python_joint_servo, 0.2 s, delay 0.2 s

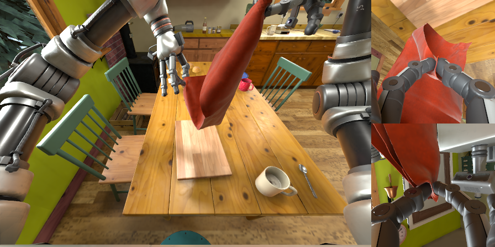R joints 88 26 -20 84 149 -111 -114, 443 -152 1303, -60 70 -40, -76 -65 0, 0, tips 0 -10 144, 23 78 145, 0 6 147, -23 78 145. L joints 98 18 -62 86 118 -102 -132, 548 6 1109, -25 -39 -89, 85 -52 -1, 0, tips 0 10 145, 23 -87 141, 0 -4 148, -23 -77 145. Torso joints 582. Base. Head 0 45. Camera 132 0 1315, 71 0 -71, 0 -100 0
right.servo_j([1.541, 0.460, -0.358, 1.458, 2.594, -1.931, -1.995])
right.gripper.move(0.000)
right.move_thumb(0.000, -0.010, 0.144)
right.move_index(0.023, 0.078, 0.145)
right.move_middle(0.000, 0.006, 0.147)
right.move_ring(-0.023, 0.078, 0.145)
left.servo_j([1.711, 0.310, -1.082, 1.503, 2.056, -1.775, -2.296])
left.gripper.move(0.000)
left.move_thumb(0.000, 0.010, 0.145)
left.move_index(0.023, -0.087, 0.141)
left.move_middle(0.000, -0.004, 0.148)
left.move_ring(-0.023, -0.077, 0.145)
torso.move(0.582)
base.move(0.000, 0.000, 0.000)
head.move(0.001, 0.784)

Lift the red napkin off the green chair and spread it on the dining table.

right.servo_j([1.457, 0.553, -0.340, 1.516, 2.532, -1.929, -2.028])
right.move_thumb(0.000, 0.015, 0.129)
right.move_index(0.023, 0.079, 0.145)
right.move_middle(0.000, -0.034, 0.117)
right.move_ring(-0.023, 0.079, 0.145)
left.servo_j([1.894, 0.325, -1.142, 1.581, 1.904, -1.777, -2.223])
left.move_thumb(0.000, -0.018, 0.129)
left.move_index(0.023, -0.089, 0.140)
left.move_middle(0.000, 0.037, 0.116)
torso.move(0.581)
